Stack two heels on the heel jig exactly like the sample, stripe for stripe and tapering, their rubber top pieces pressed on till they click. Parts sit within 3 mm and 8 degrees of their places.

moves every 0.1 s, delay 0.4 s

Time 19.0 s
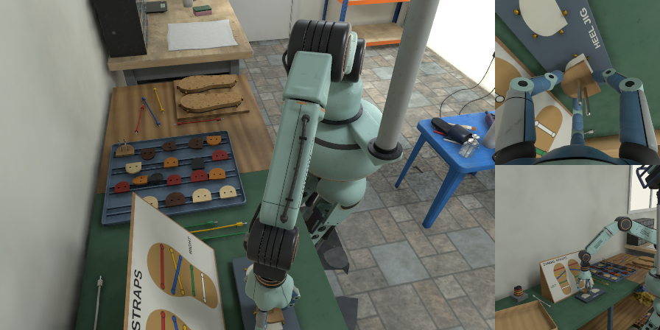C544 R513685324501600501566501425049t500467646i529517646m472516646e533569389

R500504500t500505498i493496498m506496498
Rt500499500i501500500m499500500
Rt500497500i502501500m497501500
Rt500495500i504502500m496502500
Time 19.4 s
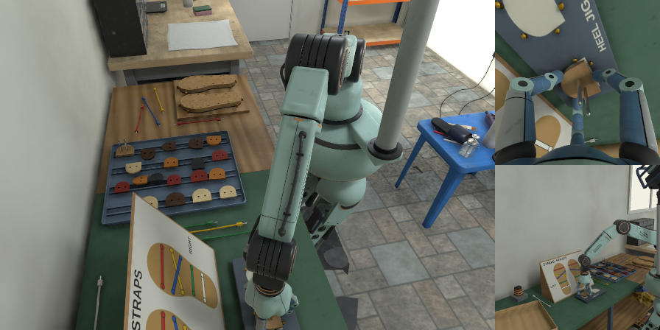C544 R513690324501600501566500425050t500467646i529517646m472516646e533572388

Rt500493500i505503500m493504500
Rt500495500
Ri502501500m497502500
hold
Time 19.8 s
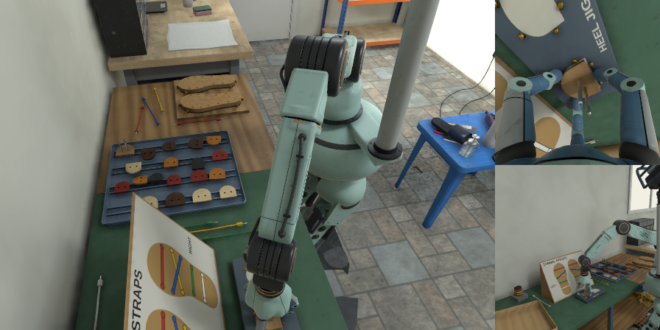C544 R513691324501600501566500425058t500462646i533519647m469518646e533573388

hold
R500495500
R500488500
R500479500
R500471500
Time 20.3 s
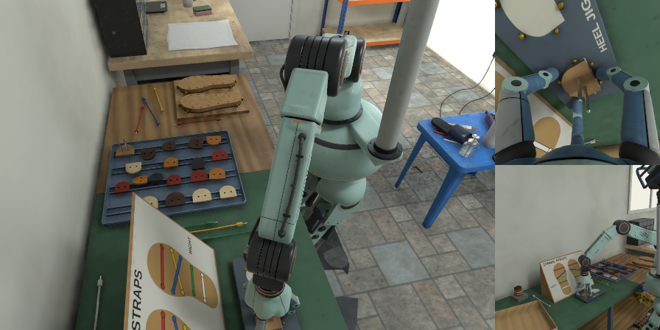C544 R513691324501600501566500425066t500459646i535520647m465521646e533573388

R501464500
R501461498500501500500
R504469491498504501500
R509479483497506502500
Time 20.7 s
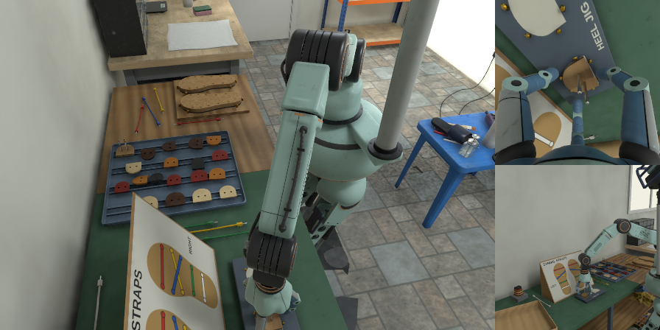C544 R513684324501600501566500425066t500459646i535520647m465521646e534567390

R514489473495509503500
R518495464493513503500
R521498459491515504500
R521498458490515504500
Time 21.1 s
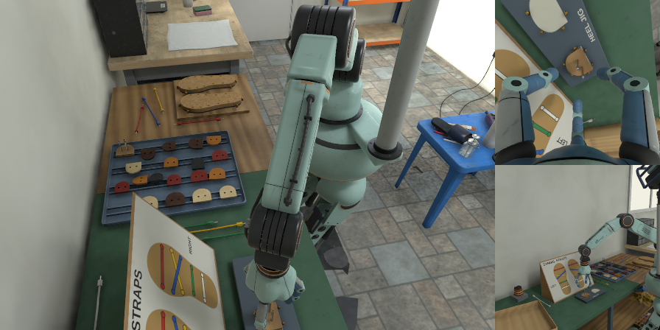C544 R514670322499600499563499422066t500459646i535520647m465521646e537561393

R519498462491513503500
R515498469492511502500
R511499478494508501500
R507499487496505501500
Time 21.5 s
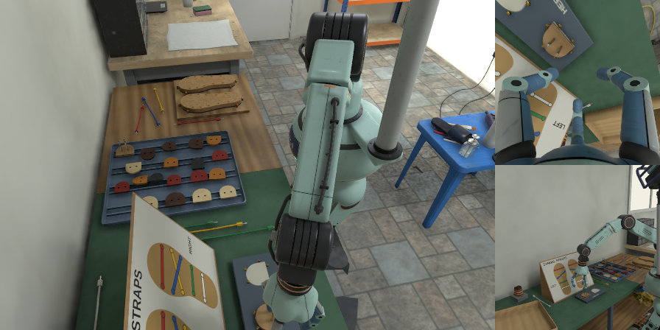C544 R522667306493599489547494412066t500459646i535520647m465521646e543565388

R504500494
hold
R499500499
hold
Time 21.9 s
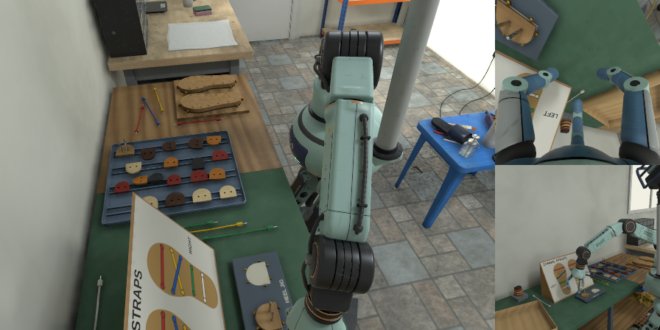C544 R527667294488597481534486407066t500459646i535520647m465521646e547570384

R500500500
hold
hold
hold
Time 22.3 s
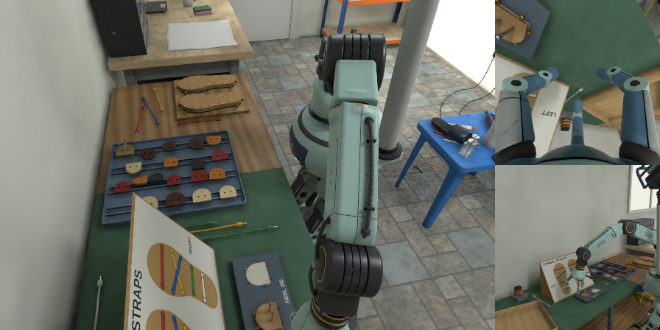C544 R528667293487597480533485407066t500459646i535520647m465521646e548570384

R497500505499503499500
R494500512499508498500m499500500
R490500522500514496500
R486500531500520495500
R482500539499525494500
R479500545499528493500
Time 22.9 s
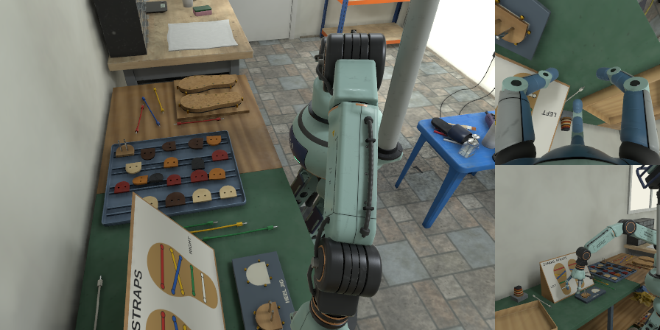C544 R527667294488597479530484406066t500459646i535520647m465521646e547568385

R478500547500530493500
R478500547500531493500
R479500547500531494500
R479500547500530494500
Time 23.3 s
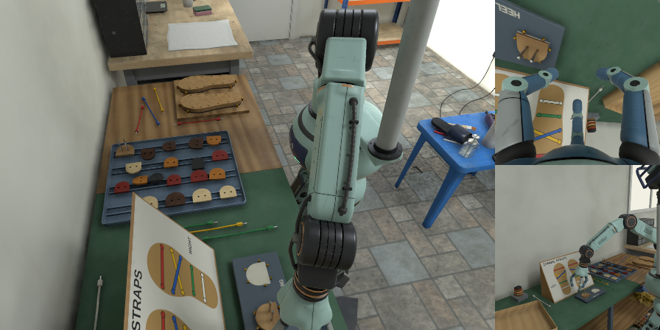C544 R521667308489598482498481402066t500459646i535520647m464521646e542557393

R478500547501530494500
R478500546501530494500
R478500546501531495500
R478500547501531495500
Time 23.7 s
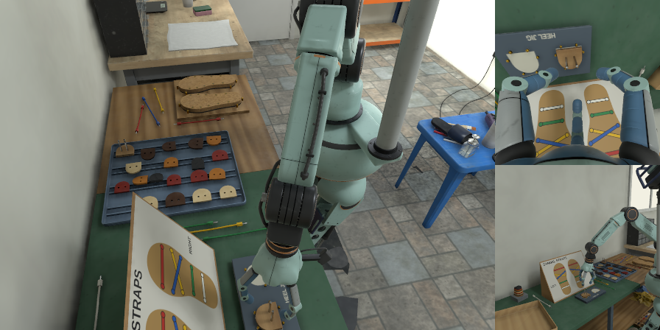C544 R511667329491598485452482414066t500459646i535520647m464521646e536547403

R478500547501531495500
R478500546501530496500
R478500545502530496500
R477500545502531496500
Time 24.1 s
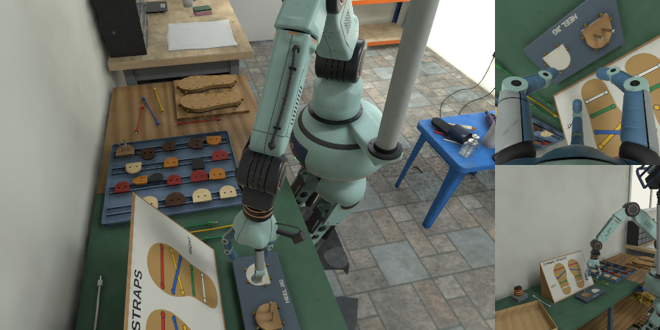C544 R502667349493599489417488445066t500459646i535520647m464521646e531541413

R476500545502531496500
R475500544502531497500
R475500541502531498500
R474500540502531498500
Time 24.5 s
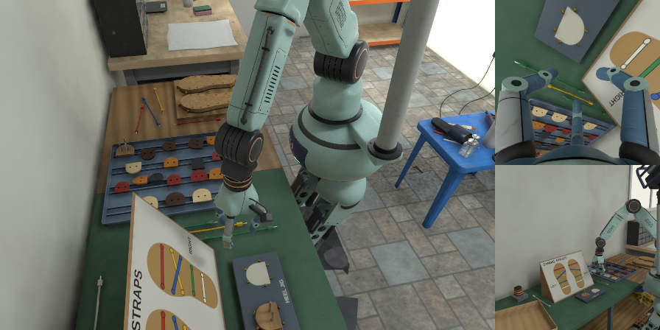C544 R492667369496600492401495487066t500459646i535520647m464521646e526537423

R472500539502531498500
R471500537502531498500
R470500534502530499500
R468500533502531499500
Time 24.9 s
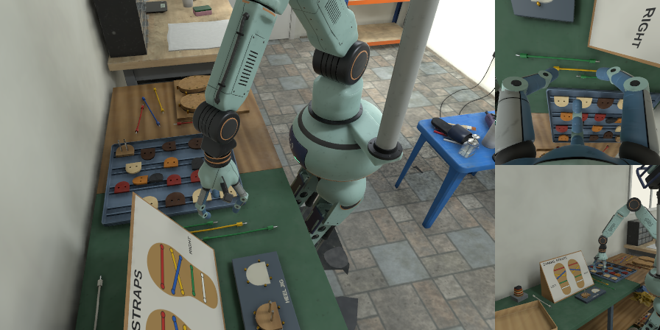C544 R481667388498600496406499534066t500459646i535520647m464521646e520536431

R465500529501531499500
R464500523501529499500
R467500516501525500500
R470503510501521500500
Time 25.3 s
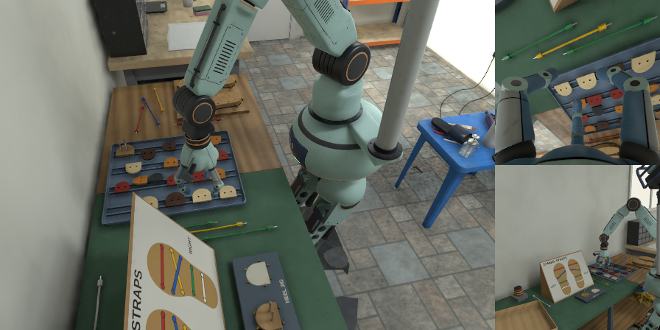C544 R466667406500600499436501577066t500459646i535520647m464521646e514537438

R476512505501515501500
R483523503501510501500
R490531501500506501500
R495532500
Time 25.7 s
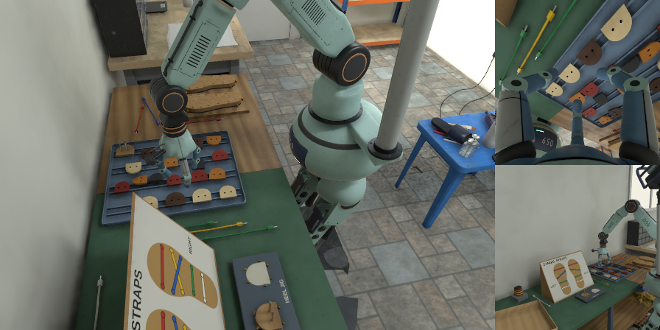C544 R453667413501600499467501594066t500459646i535520647m464521646e506542441

R498526500500501500500
R500516500
R500508500
hold
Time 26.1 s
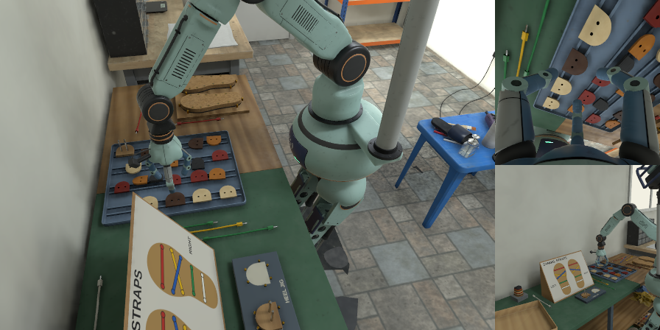C544 R447677414500600500480500598066t500459646i535520647m464521646e499551439

hold
hold
hold
R501505500
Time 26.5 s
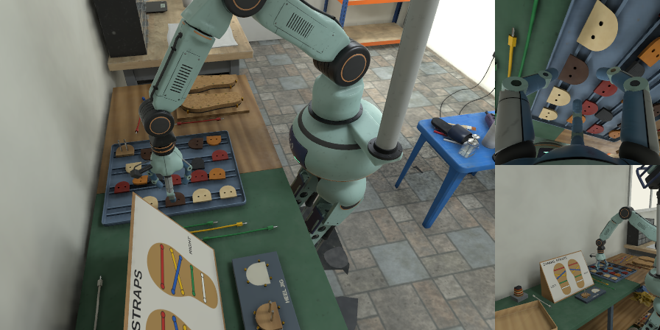C544 R447684414501600500481500598066t500459646i535520647m464521646e497554438

R501512500500499500500
R501518500
R501521500
R501518500
R501513500
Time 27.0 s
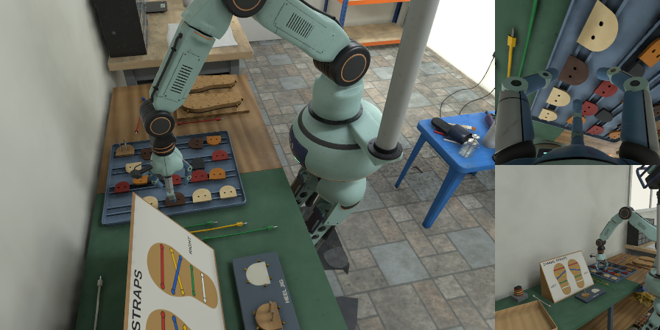C544 R447685414500600500481500598066t500459646i535520647m464521646e496555438

R500506500
hold
hold
Rt500504500i496498500m504498500
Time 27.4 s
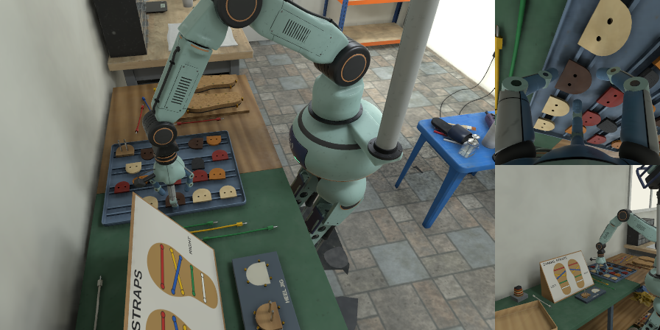C544 R447693414501600500480500598066t500459646i535520647m464521646e493560436

hold
Rt500504500i496498500m504498500
Rt500504500i496497500m504498500
Rt500504500i496497500m504498500
Rt500504500i496497500m504498500
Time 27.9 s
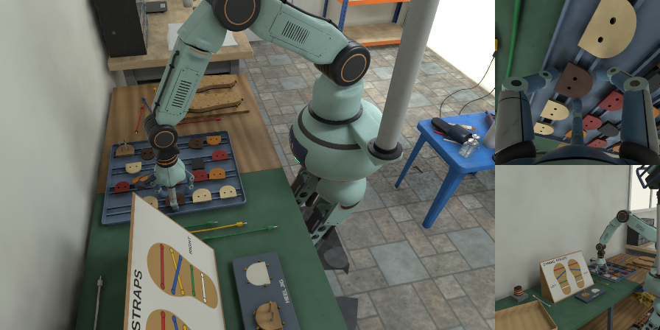C544 R447694414500600500480500598063t500461646i534519647m466520646e493560436

Rt500504500i499499500m504498500
Rt500501500i498499499m501500500
Rt500507498i489494496m510494497
Rt500515495i479488491m518489492
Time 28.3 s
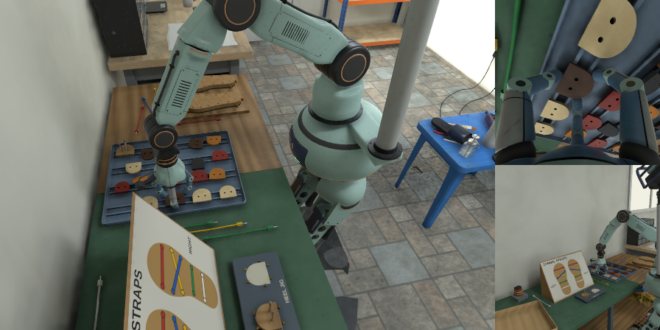C544 R447694414500600500480500598052t500466646i529517647m470517646e493560436

Rt500520493i475485489m524486489
Ri476486489
hold
hold
R500494500
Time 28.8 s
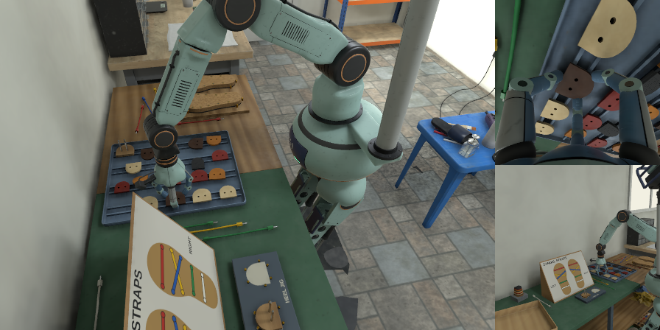C544 R447694414500600500480500598049t500467646i527516646m472516646e493560436

R500488500
R500480500
R501471499
R502460498500499500500
R505455496500497500500
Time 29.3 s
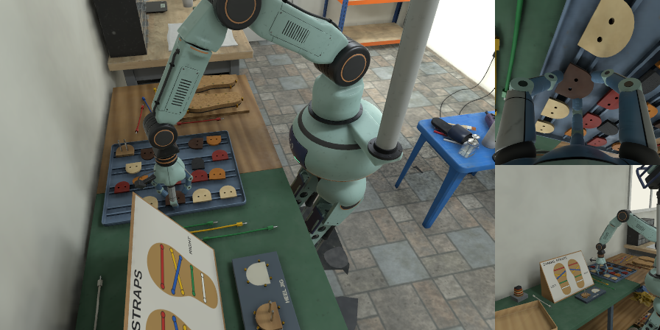C544 R447691414500600500480500598048t500467646i527516646m472516646e494558437

R513458489500493500500
R522467482500489500500
R532480474500485499500
R539490467500481499500
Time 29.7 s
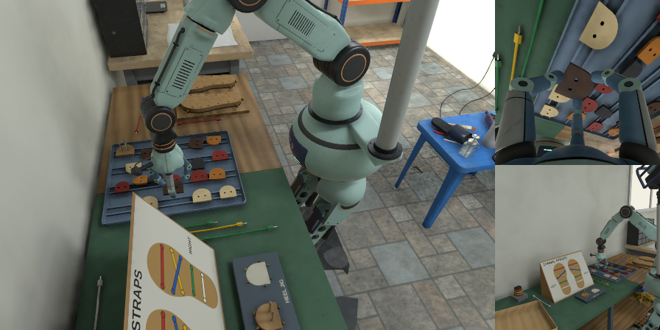C544 R449673413500600500477500597048t500467646i527516646m472516646e501548439

R542497464500479500500
R541500464500479500500
R541500463500479499500t500519493i477485490
R540500462500479499500
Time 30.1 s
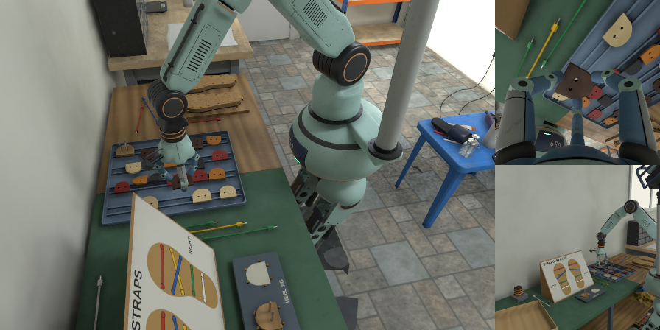C544 R461666403500600500457500590048t500467646i527516646m472516646e512539436

R539500460500478499500
R538500460500478499500
R536500459499479499500
R535500456499478499500
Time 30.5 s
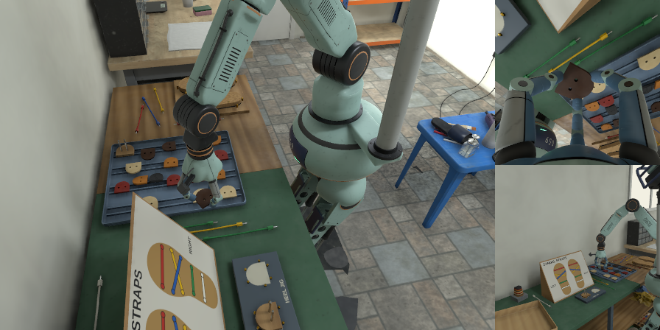C544 R479665387500600500431500572048t500467646i528515646m472516646e520537428

R533500455500478500500
R531500454499478500500
R528500453499478499500
R525500450499477499500
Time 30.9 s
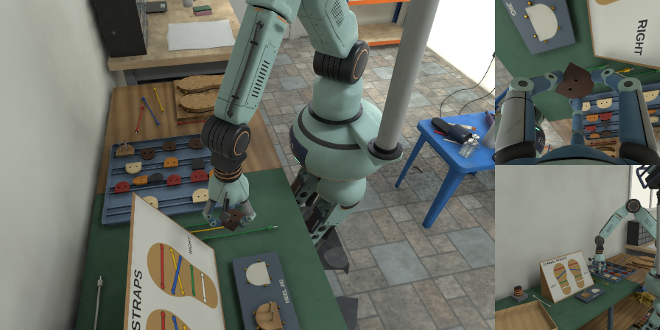C544 R495665369500600500411500546048t500467646i528515646m473516646e527539419

R521500448500477499500
R516501448500478499500
R510503453499481499500
R505507461499485500500
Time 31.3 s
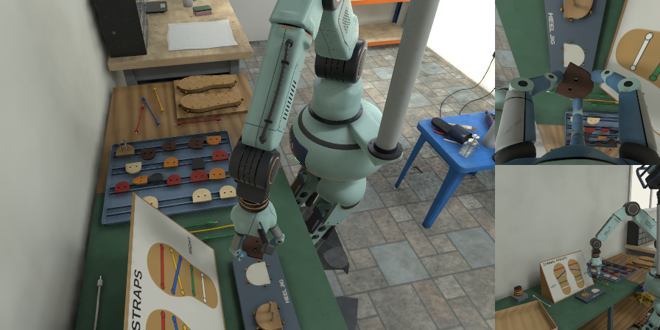C544 R508665348500600500401500514048t500467646i528515646m473516646e533545408

R503516473499490500500m522486490
R501524484499494500500
R500523492
R500515498
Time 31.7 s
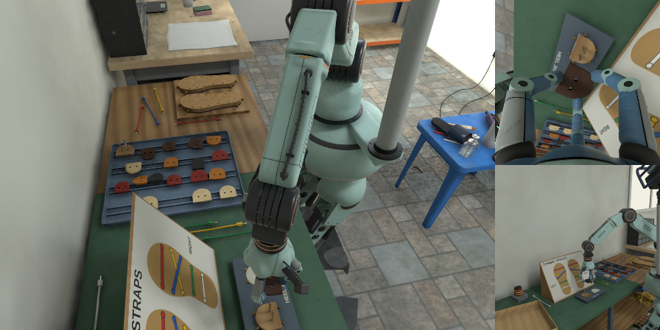C544 R513667328501600501401501485048t500467646i528515646m473516646e535556396

R500507500
hold
hold
hold
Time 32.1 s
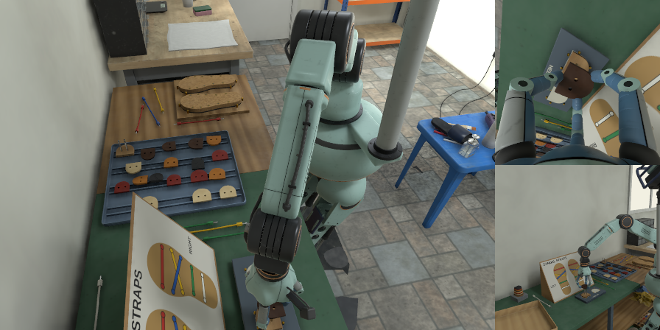C544 R513676323501600501402501479048t500467646i528515646m472516646e535564392

hold
R499501502499500499500
R498502504498501498500
R498502503
R500502501
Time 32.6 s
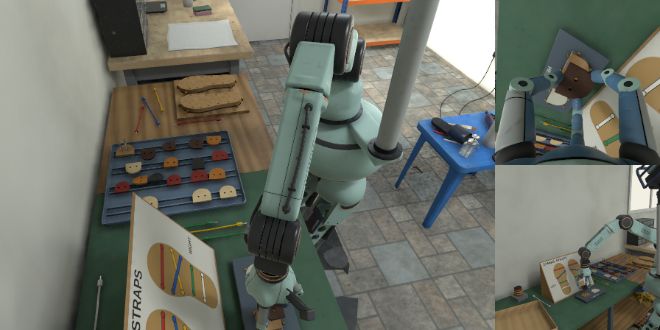C544 R513676323501600500402501480048t500467646i528515646m472516646e534564392

R500504500
R500507500
R500508500
R500509500
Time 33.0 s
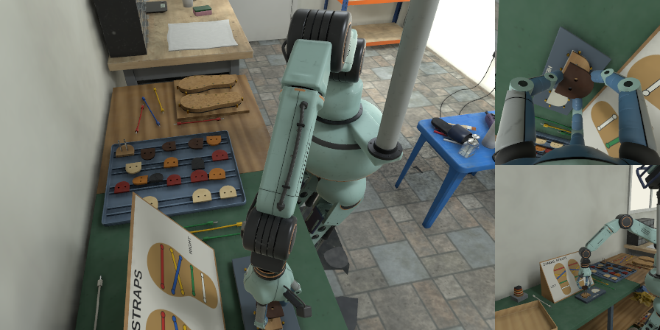C544 R513677324503600499402502480048t500467646i528515646m472516646e533563393

R500512500
R500515500
R500518500
R500520500
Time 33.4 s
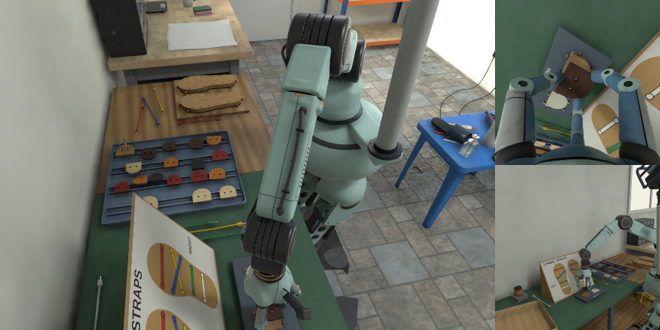C544 R513680324503600499402502480048t500467646i528515646m472516646e533565392

R500514500
R500508500t500515495i482489493m517489494
R500503500t500505498i494496498m506496498
Rt500499500i501500500m499500500
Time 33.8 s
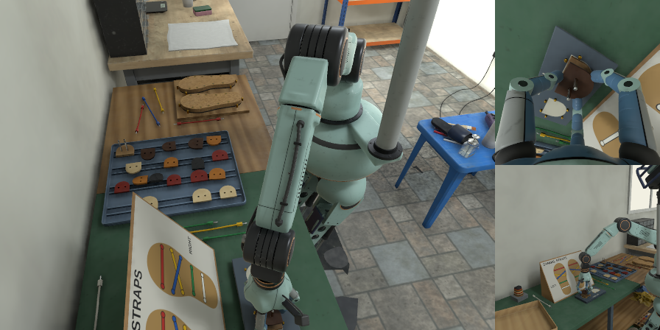C544 R513689324503600499402502480048t500467646i528515646m472516646e532570389

Rt500497500i503502500m498502500
Rt500496500i504502500m496503500
Rt500494500i506504500m494504500
Rt500496500m495503500
Ri503502500
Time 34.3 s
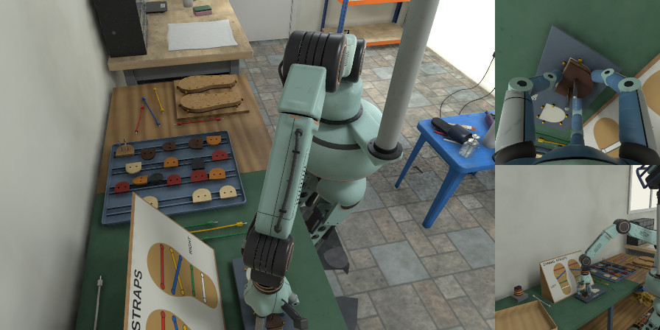C544 R513690324503600499402502480052t500465646i529516646m471516646e532571389

Ri501501500
hold
hold
R500494500
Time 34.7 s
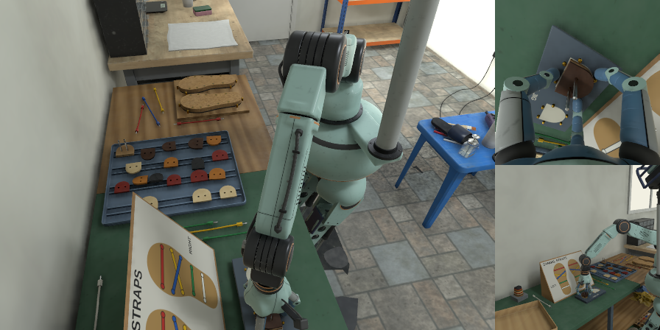C544 R513690324503600499402502480064t500460646i535520646m465520646e532571389

R500487500
R500476500
R500467501
R499461502
R497461506500502500500t500498500i501501500m499501500
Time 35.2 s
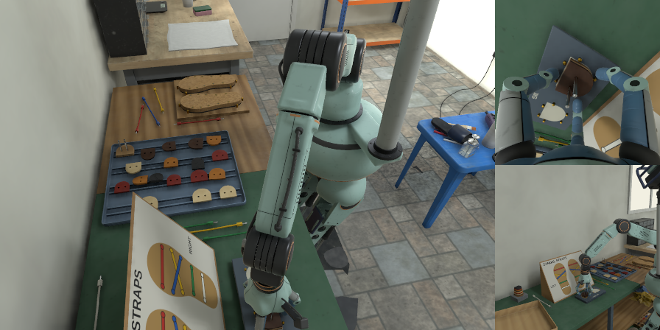C544 R513687324503600498402502480065t500460646i535520646m465520646e532569390

R493469517500506500500
R487479529501510500500
R482488541501514500500
R479495547501517500500
